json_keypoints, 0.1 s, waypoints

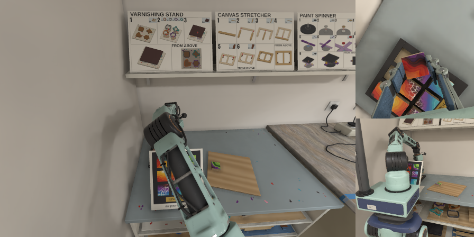R 738 57 976, 24 -15 -96, -67 -74 -5, 51. Base. Camera 9 127 1585, 85 -8 -52, -9 -100 0
{"arm": {"points": [708.9, 75.4, 1091.0, 761.4, 83.5, 977.7, 714.4, 30.9, 974.2]}, "base": [0.0, 0.0, 0.000]}

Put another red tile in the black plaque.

{"arm": {"points": [723.0, 104.3, 1084.8, 768.2, 128.5, 972.0, 747.5, 70.9, 968.1]}, "base": [0.6, 0.8, 0.000]}
